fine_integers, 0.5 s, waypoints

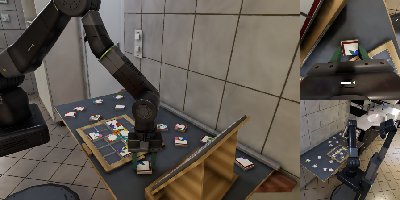R 401 -460 33, 0 0 -100, -84 54 0, 51. Base. Camera 98 -869 500, 56 72 -40, 80 -60 4
40122,-45982,3325,-15132,27520,64,5074,0,0,0

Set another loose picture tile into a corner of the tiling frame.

39444,-43055,7588,-11932,29054,81,4573,6,18,0
